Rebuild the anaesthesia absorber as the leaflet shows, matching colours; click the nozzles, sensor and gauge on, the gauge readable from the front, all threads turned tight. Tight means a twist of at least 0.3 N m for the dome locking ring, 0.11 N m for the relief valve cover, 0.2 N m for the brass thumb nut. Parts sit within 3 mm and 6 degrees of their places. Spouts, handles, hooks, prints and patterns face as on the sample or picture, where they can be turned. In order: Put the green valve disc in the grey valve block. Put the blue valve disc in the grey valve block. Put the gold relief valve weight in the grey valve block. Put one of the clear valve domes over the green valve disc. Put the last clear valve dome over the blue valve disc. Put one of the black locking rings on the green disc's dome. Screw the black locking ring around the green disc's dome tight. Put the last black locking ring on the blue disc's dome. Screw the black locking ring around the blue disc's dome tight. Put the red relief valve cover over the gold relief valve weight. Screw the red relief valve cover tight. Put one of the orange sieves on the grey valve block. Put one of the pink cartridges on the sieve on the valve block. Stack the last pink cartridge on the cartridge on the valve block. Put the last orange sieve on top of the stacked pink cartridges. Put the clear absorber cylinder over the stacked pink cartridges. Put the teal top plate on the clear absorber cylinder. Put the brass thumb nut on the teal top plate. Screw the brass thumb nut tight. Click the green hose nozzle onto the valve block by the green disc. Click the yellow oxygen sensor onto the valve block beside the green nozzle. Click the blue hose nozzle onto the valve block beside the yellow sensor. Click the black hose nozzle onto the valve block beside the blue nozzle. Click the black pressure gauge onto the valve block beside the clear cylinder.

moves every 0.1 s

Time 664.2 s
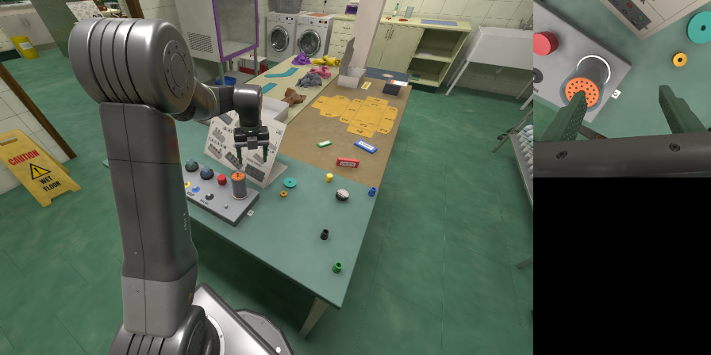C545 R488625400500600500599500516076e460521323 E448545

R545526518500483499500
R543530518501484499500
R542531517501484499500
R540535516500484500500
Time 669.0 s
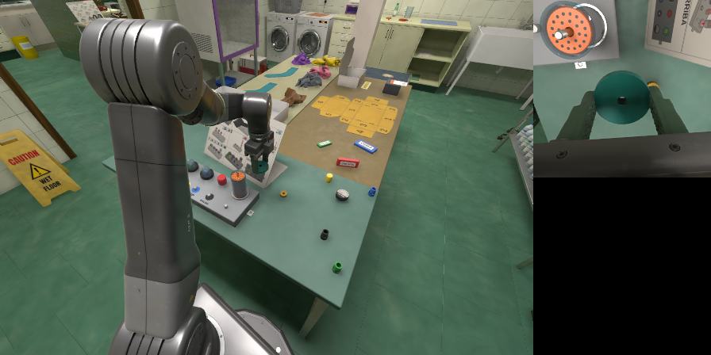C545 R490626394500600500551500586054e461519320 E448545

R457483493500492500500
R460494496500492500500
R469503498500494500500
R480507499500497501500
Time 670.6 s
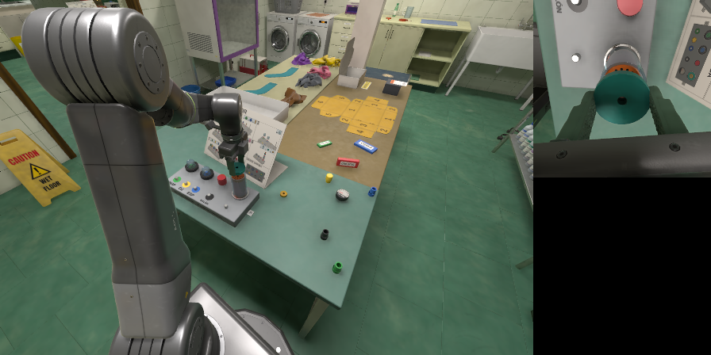C545 R472627393500600500540500592054e453517317 E448545

R500513500
R500515500
R499511499
R499511499
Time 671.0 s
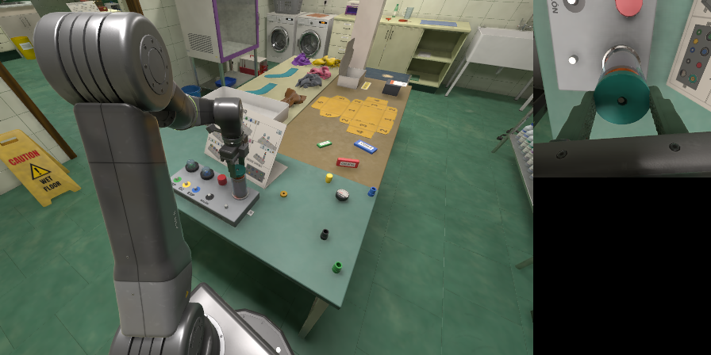C544 R472630393500600500540500592054e454518320 E448545

hold
hold
R499507498
R499503498
hold
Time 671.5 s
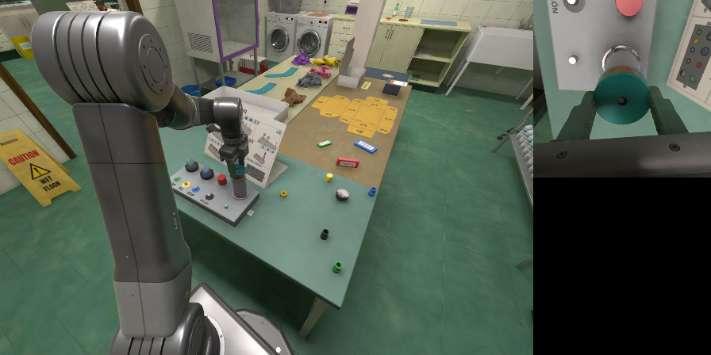C545 R472630393500600500540500592054e453518319 E448545

hold
R499499498
R499497498
R499499499
R499503499
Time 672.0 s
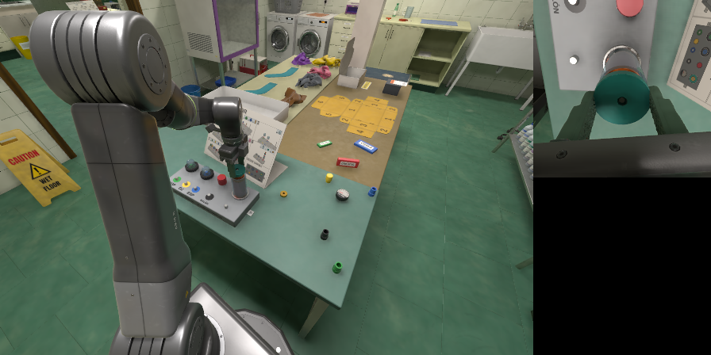C545 R472630393500600500540500592054e453518319 E448545

hold
hold
hold
R500504499
R501508499
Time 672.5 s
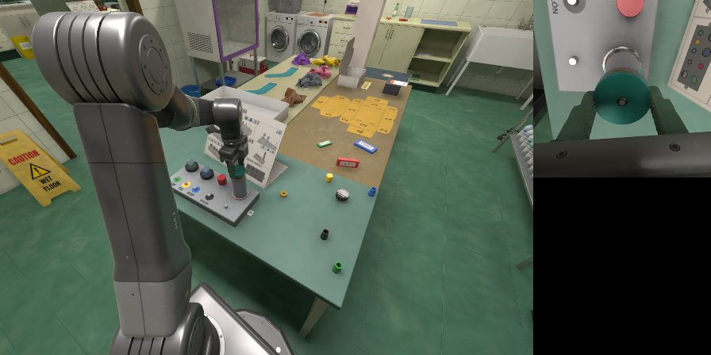C545 R472631393500600500540500592054e453519320 E448545

hold
R500501498
hold
hold
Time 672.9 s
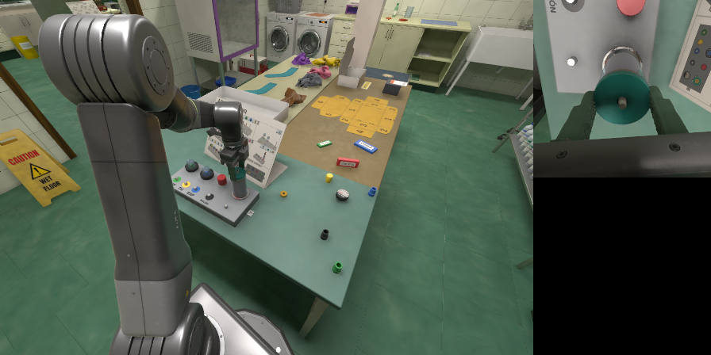C545 R472633392500600500540500592054e453519320 E448545

R500500500
R499502500
hold
hold
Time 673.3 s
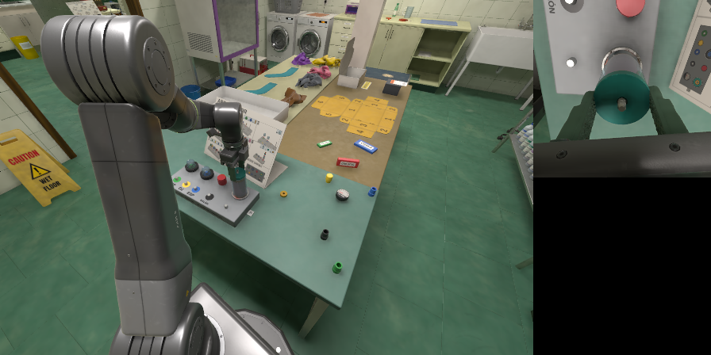C545 R472634393500600500540500592054e453519321 E448545

hold
R500499499500500500519
hold
hold
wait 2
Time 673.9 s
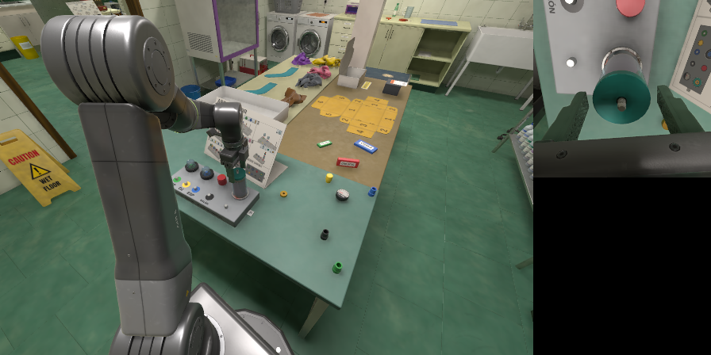C545 R472634393500600500540500592073e453519321 E448545

hold
R500495499
R500488499
R505480499500499500474
R514475500500495500500
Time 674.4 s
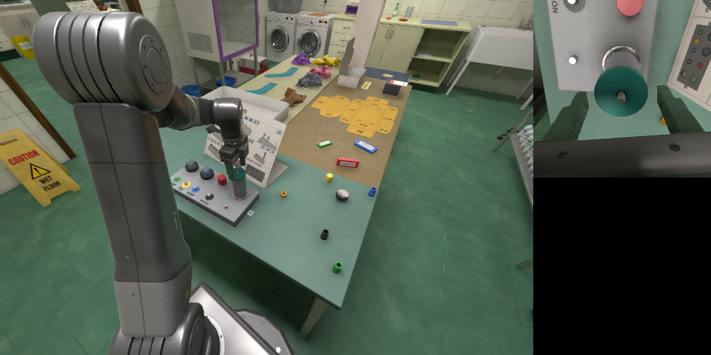C545 R472629393500600500539500592073e454518319 E448545

R527483503500490500500
R537500505500486500500
R542518505500483500500
R539530504501482500500
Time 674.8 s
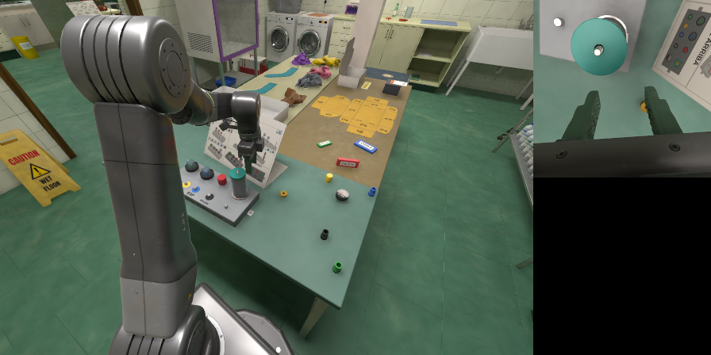C545 R487629395500600499521501598047e460520322 E448545

R535535504501482500500
R534538504500482499500
R534539504500482499500
R533540503501482500500
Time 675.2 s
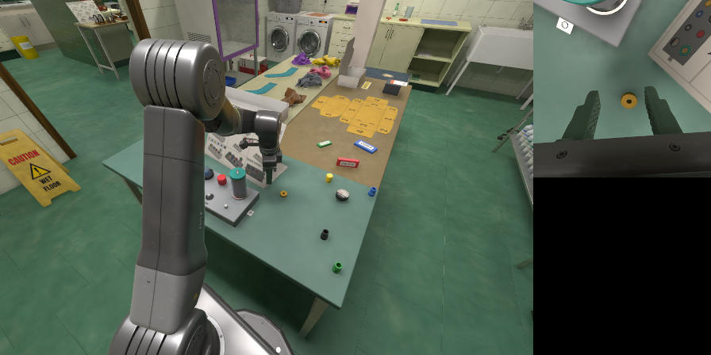C545 R502645397500600500494500600047e469528332 E448545

R531538503501483500500
R528536503500484500500
R522530502500487499500
R515523501500492499500
